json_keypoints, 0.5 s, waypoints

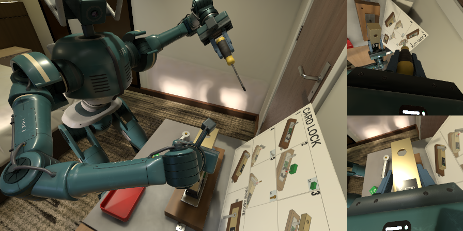R 532 -28 138, -17 80 -57, 98 20 -1, 58. L 463 219 353, 71 -39 -58, 70 40 59, 29. Base. Camera 673 -367 524, -47 65 -59, 81 59 1
{"right": {"points": [552.9, -124.3, 207.2, 494.0, -36.2, 138.7, 570.2, -20.3, 137.9]}, "left": {"points": [377.9, 266.0, 422.7, 480.5, 229.1, 366.9, 446.2, 209.4, 338.2]}, "base": [0.0, 0.0, 0.000]}

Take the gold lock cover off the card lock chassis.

{"right": {"points": [379.4, -45.3, 207.3, 324.9, 43.1, 138.1, 391.4, 57.3, 137.4]}, "left": {"points": [377.4, 265.8, 423.0, 470.1, 223.2, 358.9, 455.8, 215.0, 347.0]}, "base": [-0.2, 0.0, 0.000]}
